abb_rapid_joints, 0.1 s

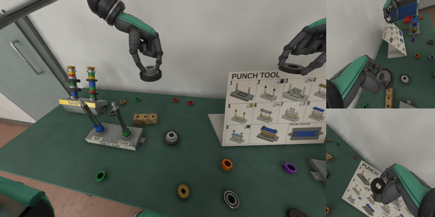R joints 107 65 -66 94 99 -82 17, 539 -257 316, -7 20 -98, 94 35 0, 33, tips 16 12 124, 15 75 125, 7 45 63, -10 43 56, -22 42 51. L joints 129 58 -93 101 123 -72 -1, 477 141 314, -16 -13 -98, -64 77 0, 19, tips 15 -23 124, 16 -69 125, 7 -45 63, -10 -43 56, -22 -42 51. Torso joints 210. Base. Head 13 33. Camera 160 21 444, 71 19 -68, 23 -97 -4
T_ROB_R: MoveAbsJ [107.0,64.5,-66.2,94.5,98.7,-81.5,16.6], vmax, fine, tool0;
T_ROB_R: g_MoveTo 32.7;
T_ROB_R: Set_thumb [16.0,12.4,124.2];
T_ROB_R: Set_index [14.5,75.5,125.4];
T_ROB_R: Set_middle [6.6,44.8,63.1];
T_ROB_R: Set_ring [-10.3,43.0,55.8];
T_ROB_R: Set_little [-22.0,41.9,51.1];
T_ROB_L: MoveAbsJ [128.8,58.4,-93.0,101.0,122.6,-72.0,-0.7], vmax, fine, tool0;
T_ROB_L: g_MoveTo 19.1;
T_ROB_L: Set_thumb [14.9,-22.9,123.9];
T_ROB_L: Set_index [15.7,-69.3,125.4];
T_ROB_L: Set_middle [6.5,-44.6,62.5];
T_ROB_L: Set_ring [-10.1,-43.3,55.9];
T_ROB_L: Set_little [-22.1,-41.9,51.1];
Set_torso [209.9];
Set_base [0.0,0.0,0.0];
Set_head [13.2,33.1];

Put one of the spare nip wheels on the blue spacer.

T_ROB_R: MoveAbsJ [107.0,64.5,-66.2,94.4,98.7,-81.5,16.5], vmax, fine, tool0;
T_ROB_R: g_MoveTo 17.5;
T_ROB_R: Set_thumb [16.5,29.7,122.2];
T_ROB_R: Set_index [17.3,57.3,121.4];
T_ROB_R: Set_ring [-10.6,42.4,56.0];
T_ROB_R: Set_little [-21.6,41.9,51.2];
T_ROB_L: MoveAbsJ [128.8,58.3,-93.0,100.9,122.6,-72.0,-0.7], vmax, fine, tool0;
T_ROB_L: g_MoveTo 4.1;
T_ROB_L: Set_thumb [16.1,-39.8,120.0];
T_ROB_L: Set_index [17.7,-52.5,121.1];
T_ROB_L: Set_ring [-10.2,-43.5,55.6];
T_ROB_L: Set_little [-21.8,-42.0,51.2];
Set_base [-2.3,50.8,0.0];
